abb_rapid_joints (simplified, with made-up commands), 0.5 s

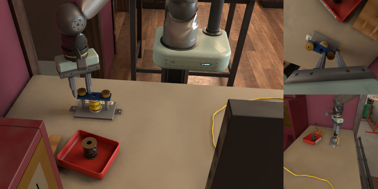R joints 13 35 -26 91 17 58 103, 517 -289 77, 0 0 -100, 54 -84 0, 32. Torso joints 475. Camera 1155 -41 601, -77 -8 -63, -11 99 1
MoveAbsJ [12.9,34.7,-26.0,90.9,16.9,58.3,103.4], v10, fine, tool0;
g_MoveTo 32.2;
Set_torso [474.8];

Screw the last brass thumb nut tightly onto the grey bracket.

MoveAbsJ [23.4,32.8,-10.9,90.8,6.8,56.9,42.9], v150, fine, tool0;
